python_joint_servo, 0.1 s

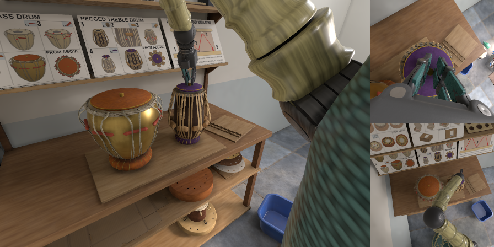R joints 137 11 -77 117 51 -29 -1, 283 -834 353, -14 -40 -91, -95 31 1, 16. Torso joints 673. Base. Camera 337 82 581, -3 -89 -46, -100 3 1
arm.servo_j([2.395, 0.187, -1.340, 2.045, 0.891, -0.514, -0.020])
arm.gripper.move(0.016)
torso.move(0.673)
base.move(0.000, 0.000, 0.000)

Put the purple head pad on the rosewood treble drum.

arm.servo_j([2.393, 0.202, -1.329, 2.039, 0.896, -0.499, -0.022])
arm.gripper.move(0.000)
